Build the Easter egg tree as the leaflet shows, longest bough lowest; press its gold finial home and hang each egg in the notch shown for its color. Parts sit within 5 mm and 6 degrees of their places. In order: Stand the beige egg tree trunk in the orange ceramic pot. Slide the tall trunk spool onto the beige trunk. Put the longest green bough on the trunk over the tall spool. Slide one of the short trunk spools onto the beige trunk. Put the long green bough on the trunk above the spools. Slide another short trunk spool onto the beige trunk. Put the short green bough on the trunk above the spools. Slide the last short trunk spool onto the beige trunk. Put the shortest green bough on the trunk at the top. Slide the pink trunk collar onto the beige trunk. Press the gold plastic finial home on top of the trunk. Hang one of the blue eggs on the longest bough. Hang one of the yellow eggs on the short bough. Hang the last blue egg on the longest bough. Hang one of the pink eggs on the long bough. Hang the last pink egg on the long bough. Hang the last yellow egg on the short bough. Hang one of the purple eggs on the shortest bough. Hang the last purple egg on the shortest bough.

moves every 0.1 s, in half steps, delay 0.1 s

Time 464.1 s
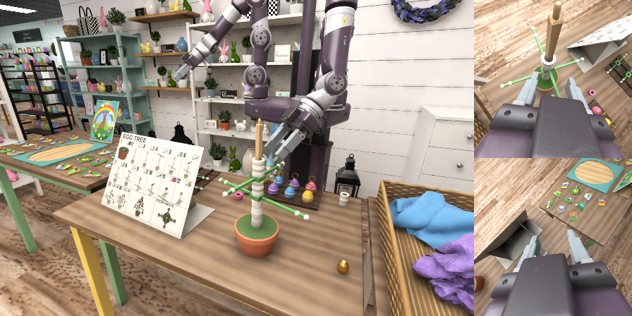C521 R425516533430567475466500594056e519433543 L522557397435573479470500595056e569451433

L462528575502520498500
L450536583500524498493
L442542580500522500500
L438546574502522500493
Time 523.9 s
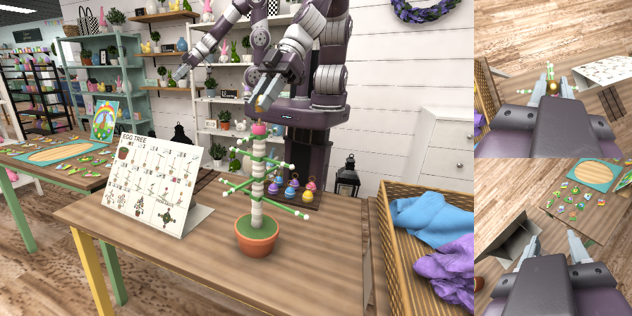C521 R424515533430567475467500594056e519434543 L510523383447577464443500582027e570439452

L500500502
hold
hold
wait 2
L502506510
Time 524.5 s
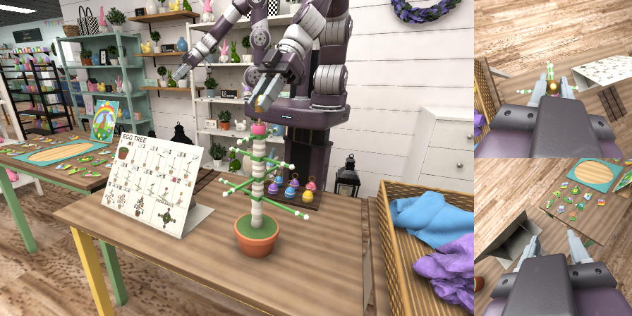C521 R424515533430567475467500594056e519434543 L509524383447577464443500582027e570440452

L500514518
L500516518
L502516512
L500516506
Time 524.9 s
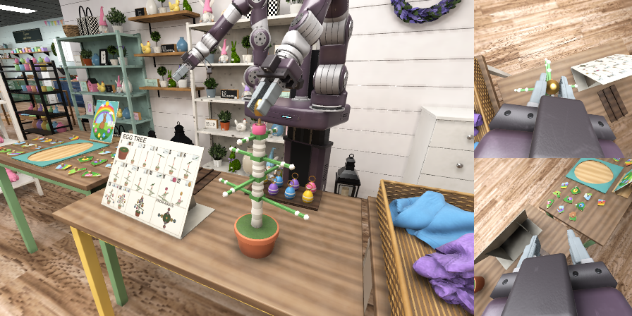C521 R424515533430567475467500594056e519434543 L509527386447577463443500582027e570440453

L500514502
L502508500
hold
hold
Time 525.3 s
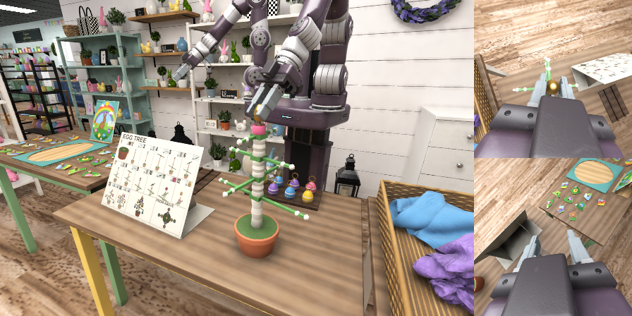C521 R424515533430567475467500594056e519434543 L509529386447577464443500582027e569441452

hold
L502500500
L500506500
L500508502
L502508502
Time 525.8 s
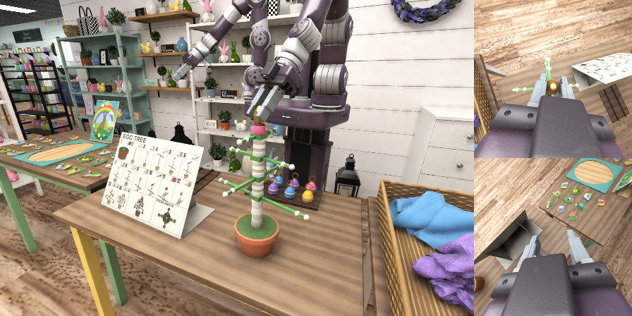C521 R424515533430567475467500594056e519434543 L509531386447577464443500582027e569442452

L502508500
L502508500
L502512502
L502516502
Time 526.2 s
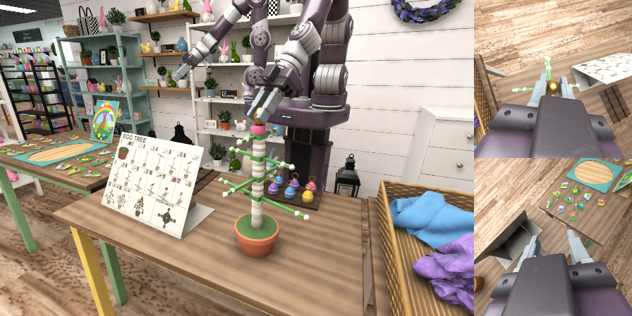C521 R425515534430567475467500594056e519434543 L509531386447576463443500582027e569443452

R500500498 L500520500
L500500496500500500500
L500500498502500498500
hold
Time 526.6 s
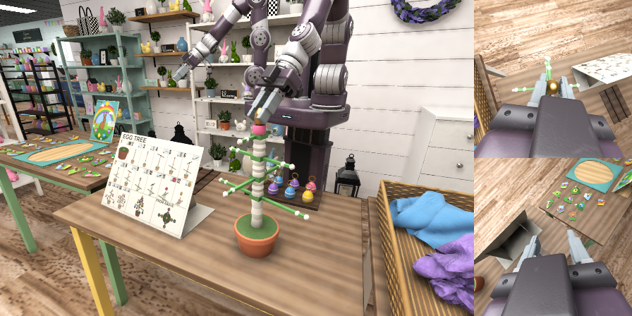C521 R424515534430567475467500594056e519434543 L509531386447576463443500582027e569443452

hold
hold
hold
hold
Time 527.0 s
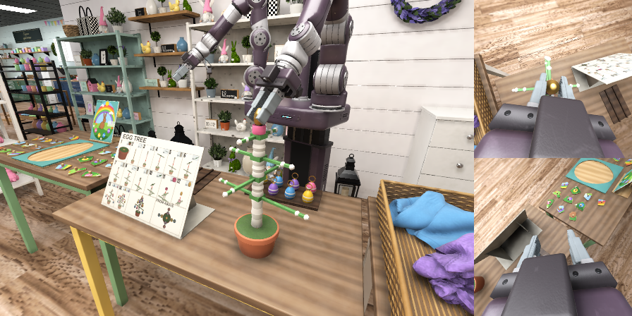C521 R424515533430567475467500594056e519434543 L509532386447576463443500582027e569443452

L502500500500500500529
hold
hold
L500498502
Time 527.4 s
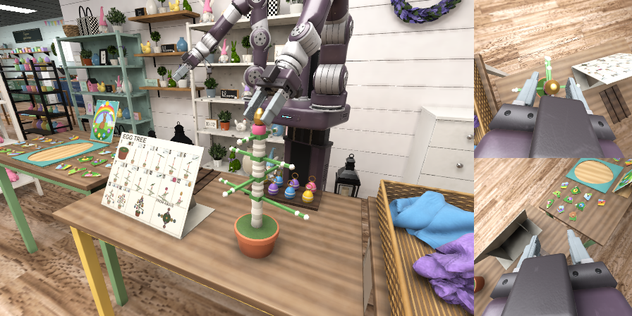C521 R424515533430567475467500594056e519434543 L509532386447576463443500582056e569443452

L502496504
L516488512
L531478521
L545470531502502500500
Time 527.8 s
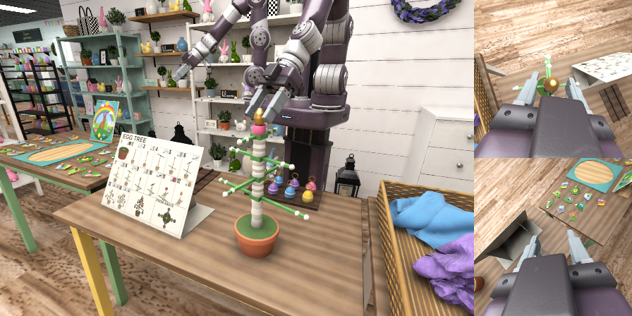C521 R424515533430567475467500594056e519434543 L511530388447576463443500582056e570442453

L555466539
L549476535502506496500
L535492531504512494500
L525510527506520492500
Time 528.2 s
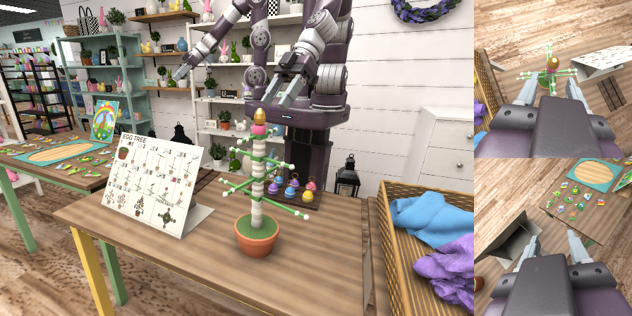C521 R425515534430567475467500594056e519434543 L521524395447577466446500584056e577438463

L521520525508526490500
L521526527508530488500
L523528529508534486500
L523528531508534486500
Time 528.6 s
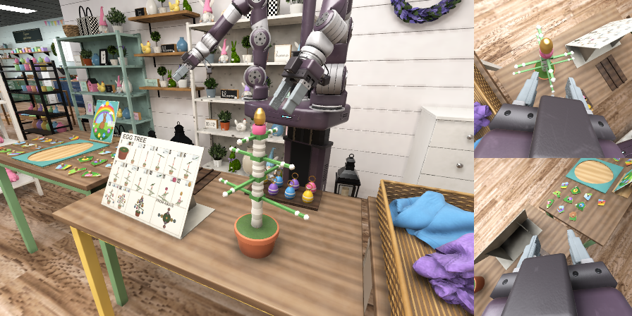C521 R424515533430567475467500594056e519434543 L526529401447583481464499593056e578437462

L523528531508532486500
L523530529506532486500
L521530529504534486500
L521530529504534484500
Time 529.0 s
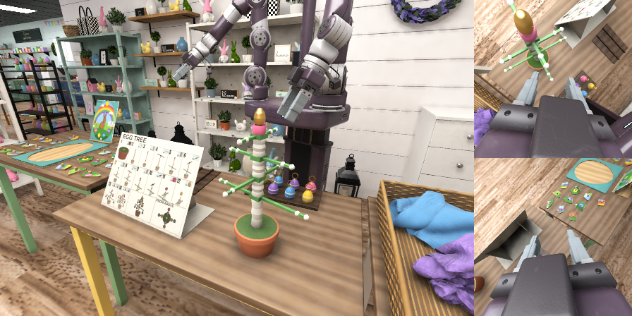C521 R424515533430567475467500594056e519434543 L531536408454589498489497599056e577438458

L523528527502532484500
L523528527502532484500
L521528525502532484500
L521530525500532484500
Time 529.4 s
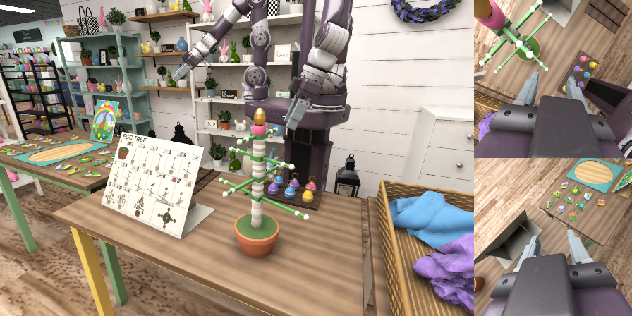C521 R424515533430567475467500594056e519434543 L536542414466594510514495599056e575440454

L521530525498534484500
L521530523498532486500
L521530521498532486500
L520530519496532486500
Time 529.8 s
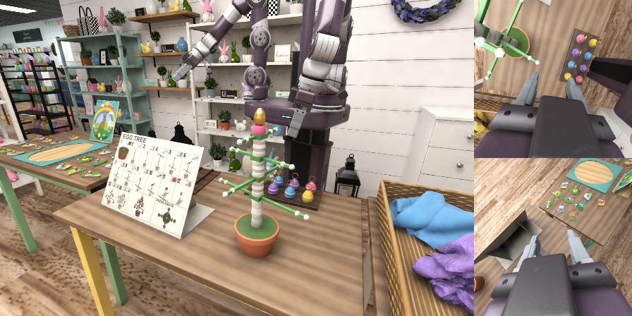C521 R424515533430567475467500594056e519434543 L541549419480597516538492592056e572441451

L520530519494534486500
L520530519494532486500
L518532518494532486500
L518532516494534488500
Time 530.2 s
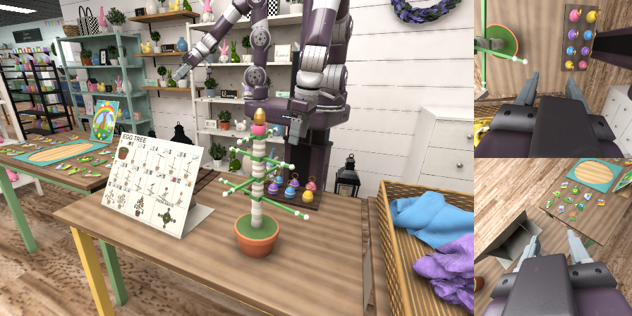C521 R424515533430567475467500594056e519434543 L545557422495599515559490580056e569443449

L518532516494534488500
L516532514492532490500
L516534514492534492500
L514534516492534492500
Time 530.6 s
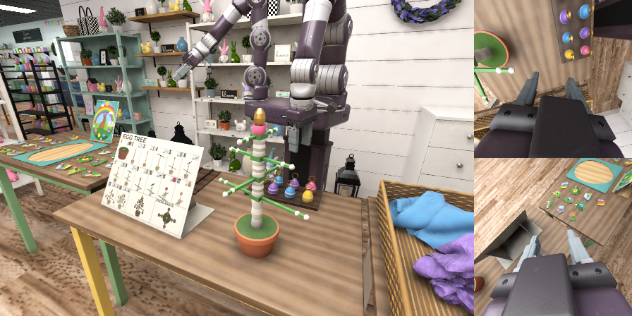C521 R424515533430567475467500594056e519434543 L548564426507599510577488563056e564446447

L514536516492534494500
L512536516494534496500
L510538518494536498500
L508540518496536500500
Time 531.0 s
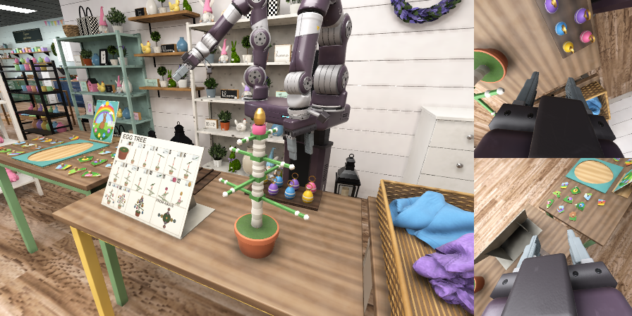C521 R424515533430567475467500594056e519434543 L551573429513599502591487540056e559450446

L505540520498534502500
L503540522500534504500
L503540524502536504500
L501542526506536504500
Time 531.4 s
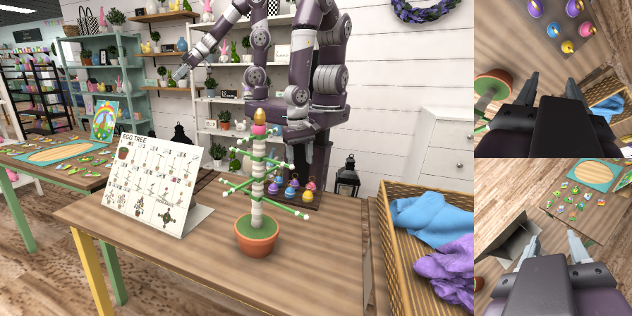C521 R424515533430567475467500594056e519434543 L551583434512599498598488514056e554456445

L499544528508534506500
L497544530510532508500
L495542532514532506500
L495544534516532506500
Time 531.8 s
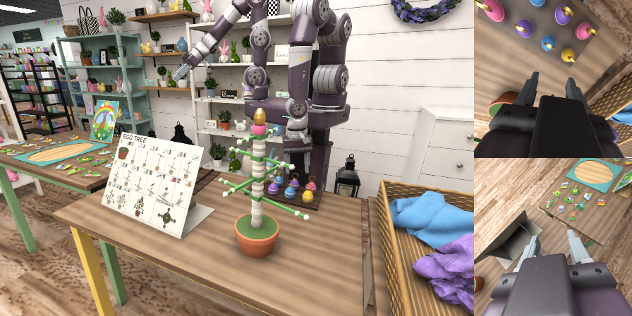C521 R424515533430567475467500594056e519434543 L551593440508600502599492487056e552465444

L495544534516530506500
L495538532516526504500
L495530526514522502500
L497522520510516502500
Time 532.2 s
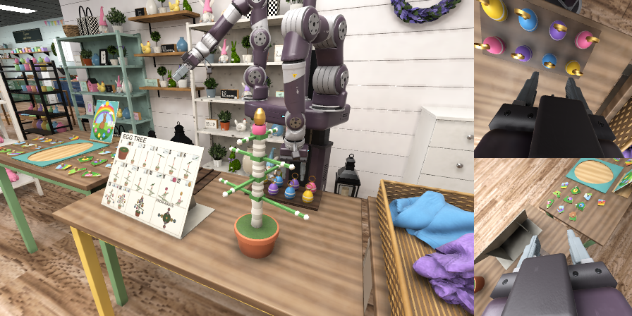C521 R424515533430567475467500594056e519434543 L550602448507599513593498465056e544475439

L500514512506510502500
L502506506
hold
L500498500500500500500
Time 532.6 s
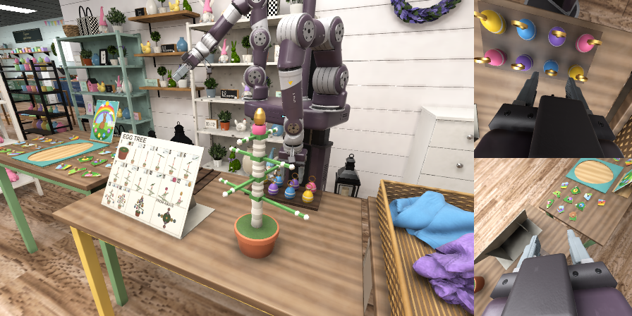C521 R424515533430567475467500594056e519434543 L549605450507598516591500458056e541479437

hold
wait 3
L502500500
hold
hold
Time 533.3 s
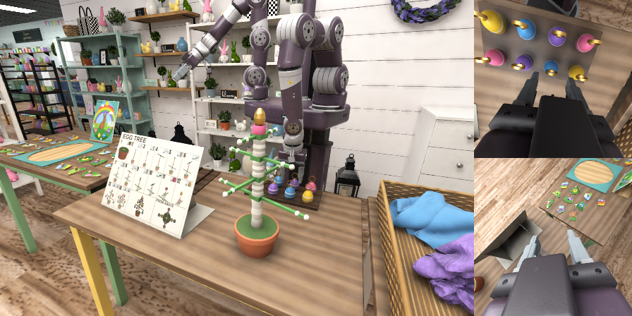C521 R424515533430567475467500594056e519434543 L549605450508598516591500458056e540479437

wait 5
L500512502
L500528504500502500500
R502498500 L500544508
L500552510
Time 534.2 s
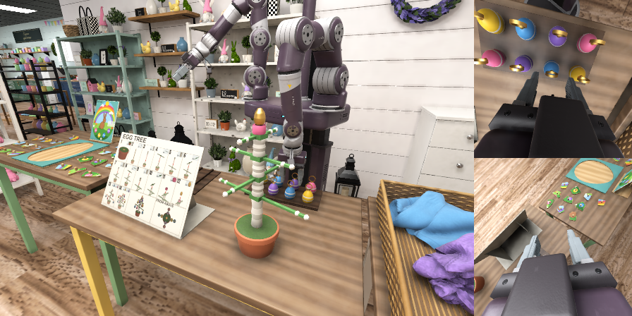C521 R424515533430567475467500594056e519434543 L549608450508598516591500458056e540483437

L502550510500502502500
L504544508
L502532506
L502522504
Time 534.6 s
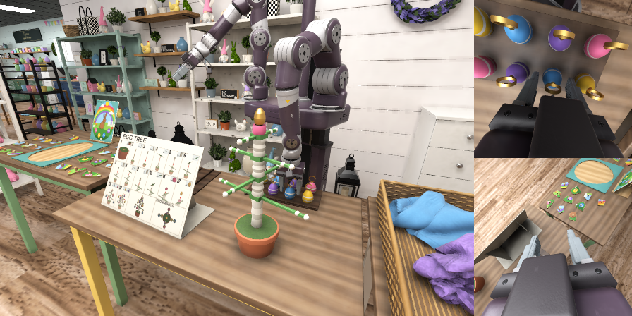C521 R424515533430567475467500594056e519434543 L549620452508598516590500457056e540494439

L502514502
L502508502
hold
hold
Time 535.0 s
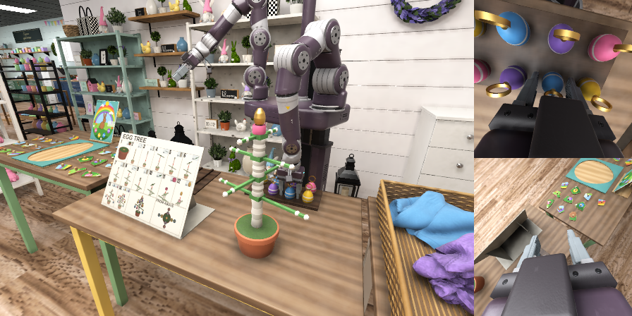C521 R424515533430567475467500594056e519434543 L549624453508598516590500457056e540498439

hold
L500500500500500500460
L500500500500500500460
L502498500500500500460
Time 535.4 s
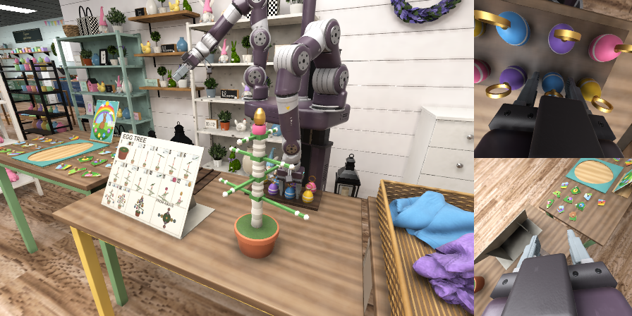C521 R424515533430567475467500594056e519434543 L549624453508598516590500457040e540498440

L502498500500500500490
L502496500500500500490
L502478500500500500490
L500456500
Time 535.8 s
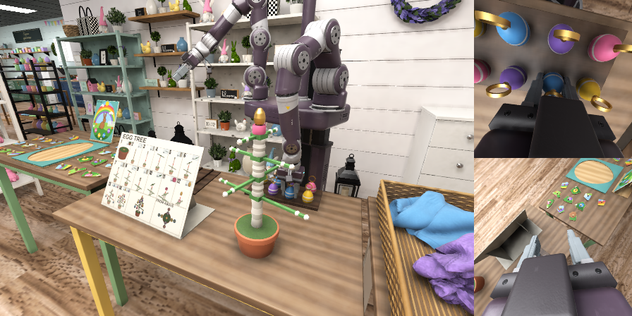C521 R424515533430567475467500594056e519434543 L549623453508598516590500457038e540498439

L502432496498498500500
L504420490498496500500
L507432478498492498500
L509450462496486496500
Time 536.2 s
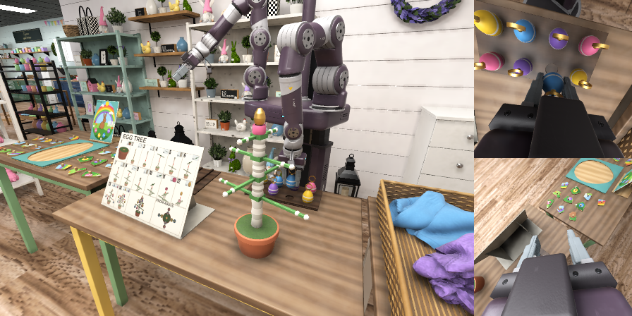C521 R424515533430567475467500594056e519434543 L550608451507599514591500459038e542484440

L512460440492478496500
L516462422488472494500
L520462413486468492500
L522462411484468490500
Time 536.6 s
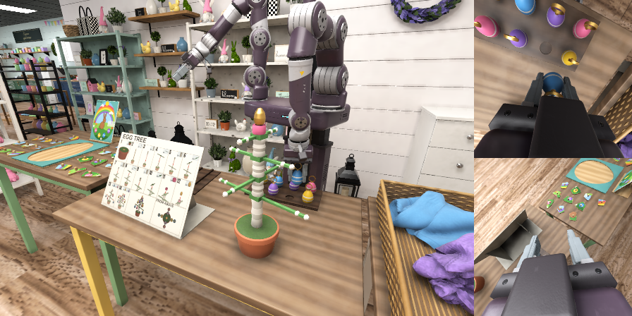C521 R424515533430567475467500594056e519434543 L552599437507599509597495476038e547473433

L524464413486466490500
L524468413488464492500
L520472415492464492500
L516476416494464494500
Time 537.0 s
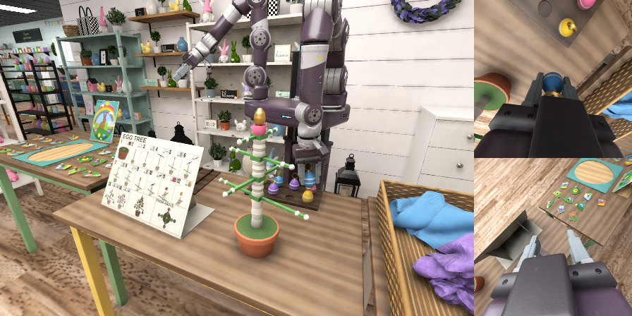C521 R424515533430567475467500594056e519434543 L557591418512599503599488503038e554466425

L512482420498464498500
L506484424502464502500
L500488430504464504500
L498490434504464508500
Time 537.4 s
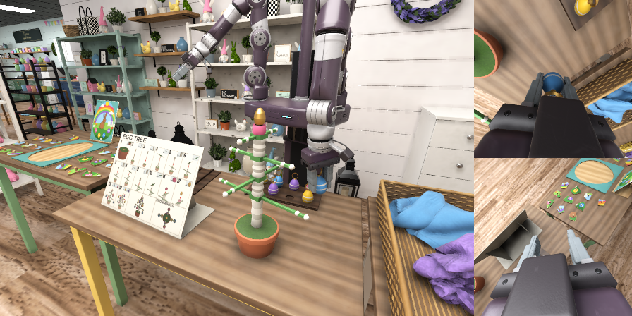C521 R424515533430567475467500594056e519434543 L559588400511599507594487530038e560464417

L498494438504464510500
L498496440504466512500
L498498440504466512500
L500500442502466512500
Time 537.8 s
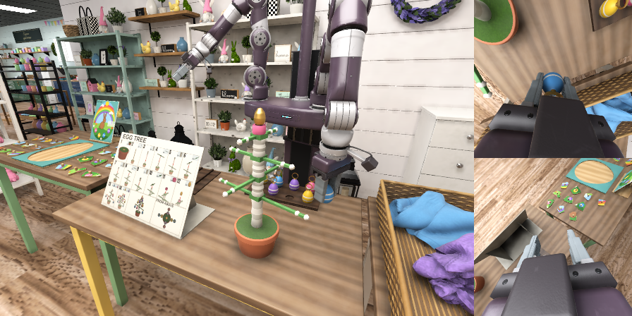C521 R424515533430567475467500594056e519434543 L559587386501599513583492555038e566468412

L501500448500470512500
L501500454500474512500
L501498466498480508500
L503498480498488504500
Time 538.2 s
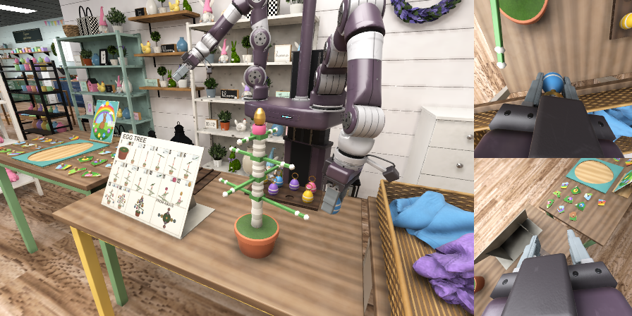C521 R425515533430567475467500594056e519434543 L559587375489599513570498571038e571473407

L502498494500494502500
hold
L500498502
hold
hold
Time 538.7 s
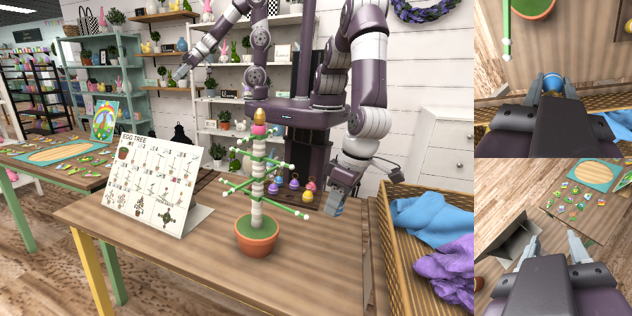C521 R425515533430567475467500594056e519434543 L559587373487598513567499574038e573474406

hold
L502498504
hold
L500498504
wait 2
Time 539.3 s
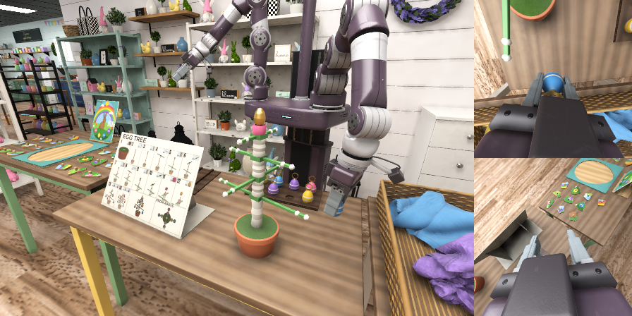C521 R425515533430567475467500594056e519434543 L559587373487598512567499574038e573474406

hold
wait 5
L488508492
L475518479
L465526469
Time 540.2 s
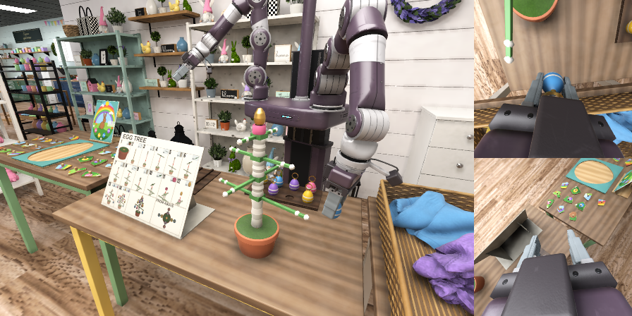C521 R425515533430567475467500594056e519434543 L557589372488598513567499574038e572476405

L461530463
L459532461
L459530465
L461524475498498502500
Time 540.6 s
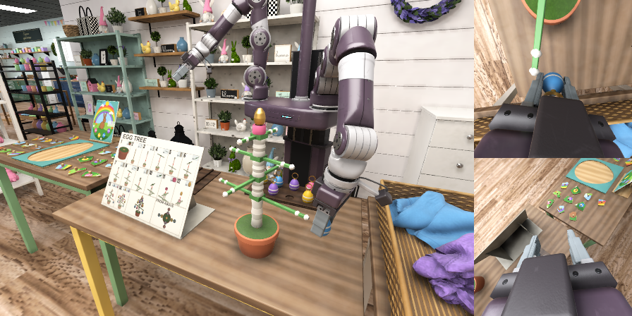C521 R424515533430567475467500594056e519434543 L548596363488598513567498574038e567486402

L466516487
L470508503
L470502517
L473500523
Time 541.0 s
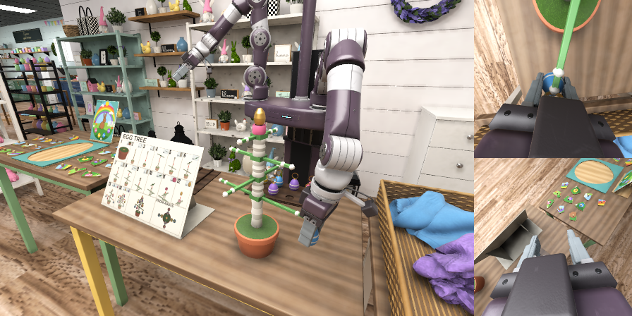C521 R425515533430567475467500594056e520434543 L540599362487598513566499575038e562493401

L479502521
L488508514
L496514506
hold
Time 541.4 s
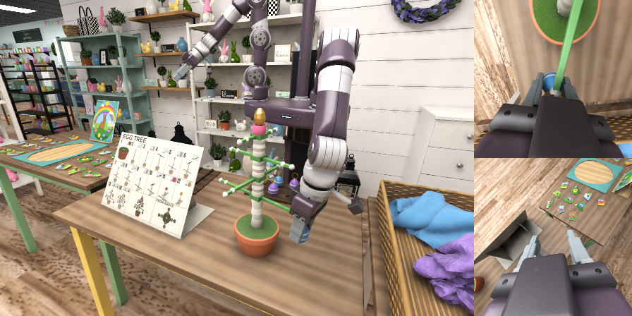C521 R424515533430567475467500594056e520434543 L536601365487598513566499575038e559492402

hold
L502498502
hold
hold
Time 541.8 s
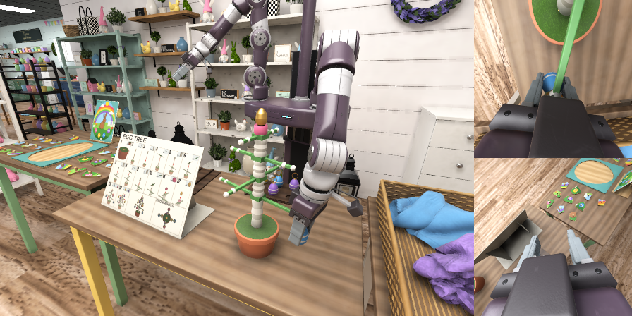C521 R425515533430567475467500594056e520434543 L536602365487598512566499575038e559493402

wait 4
L502498500
L502498498500500500522
hold
hold
hold
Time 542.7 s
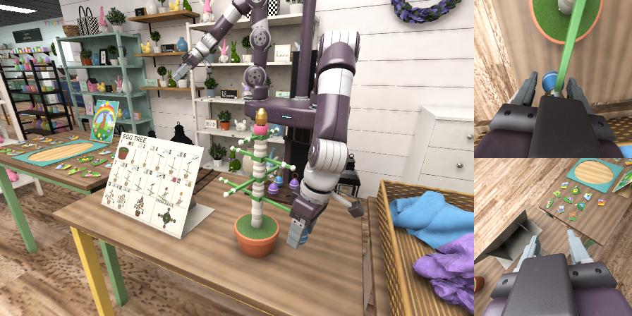C521 R424515533430567475467500594056e520434543 L537602365487598513566499575060e559494401

L502494502
L508480496
L516462488
L522438483500498500500
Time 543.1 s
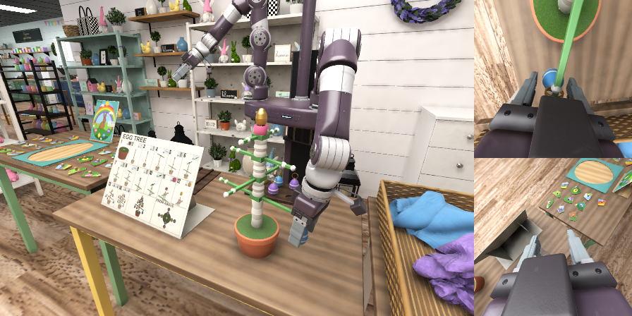C521 R424515533430567475467500594056e520434543 L538599364487598512566499575060e560493402

L524420483500494500500
L516422492500488500500
L506430504502480502500
L498426512504472504500
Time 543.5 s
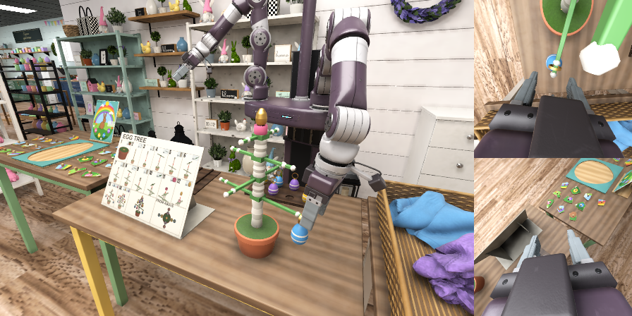C521 R425515533430567476467500594056e520434543 L542584361485598511561500579060e564482404

L494418518504468504497
L489416526502466504500
L485416534502466504500
L481418540504464504500
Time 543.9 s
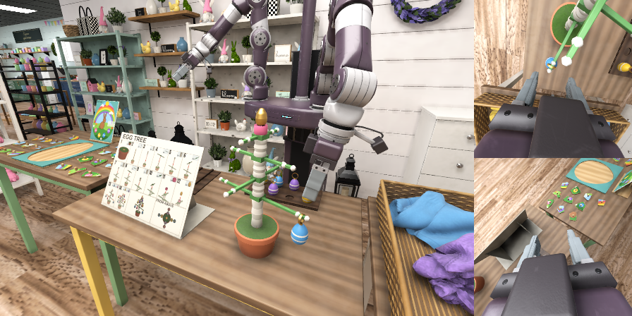C521 R425515533430567476467500594056e520434543 L540566365480598508539501592057e566468411

L479422543504464506500
L477424545502466506500
L475428549502466506500
L473434553502466506500
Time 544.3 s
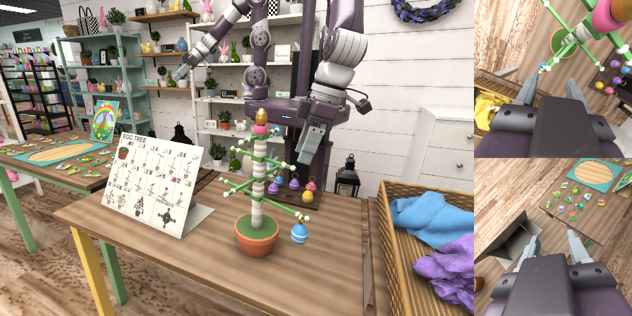C521 R424515533430567476467500594056e519434543 L535549374474597502513501599057e567454424

L471438553502464506500
L469440555502464506500
L469446555500466506500
L468452557500466506500
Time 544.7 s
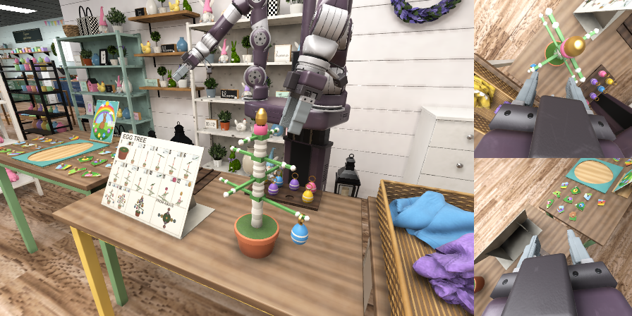C521 R424515533430567476467500594056e519434543 L528536386470595494485501599057e569443439

L466458559500466506500
L464464561498466508500
L464468563498466510500
L466474557498470510500
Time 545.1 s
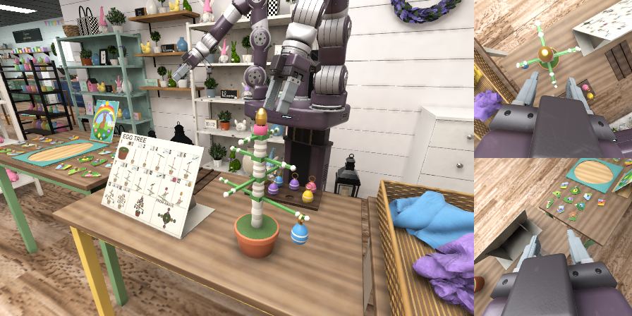C521 R424515533430567476467500594056e520434543 L521527399468593484459502591057e571437455

L473482549498476510500
L479488537500484508500
L487492526500490504500
L494496512
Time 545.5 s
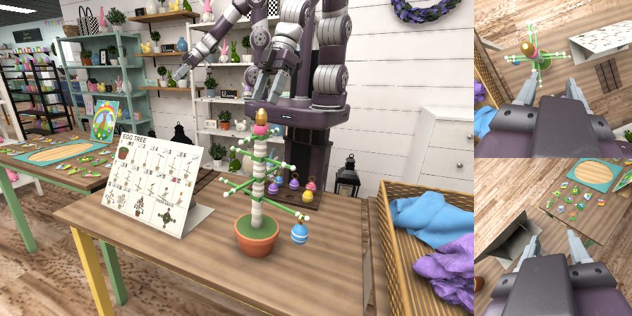C521 R424515533430567475467500594056e519434543 L515524409465591476444500583057e574434465

L498498504500500502500
hold
hold
hold
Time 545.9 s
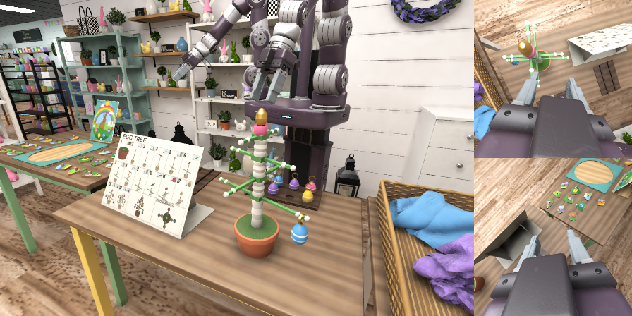C521 R424515533430567475467500594056e519434543 L514523409465590476444500583057e575434466

hold
L502500500
L502500498
hold
hold
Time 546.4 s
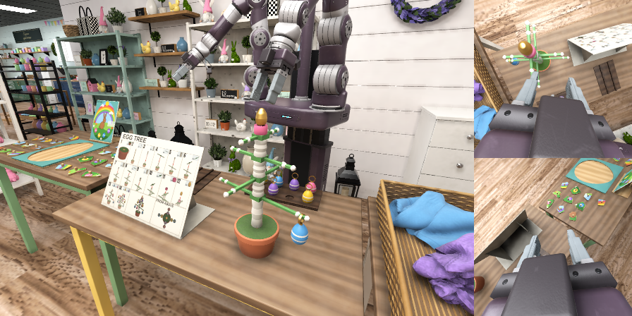C521 R424515533430567475467500594056e519434543 L515524409465590476444500583057e575434466

hold
B500498503
B499492511
B498484522
L498498506 B497475533
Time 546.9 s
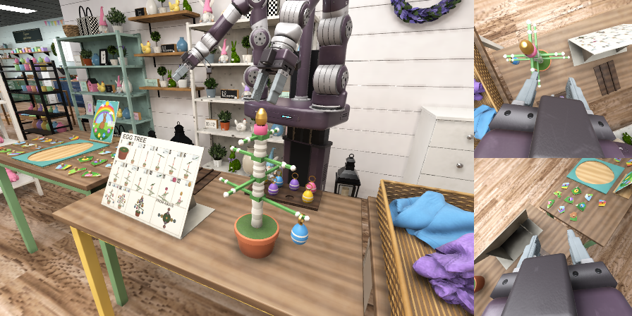C521 R424515532430567475465500594056e518434544 L516524409465590476442500582057e575434467

B496467543
B496461553
B496455561
B496450568
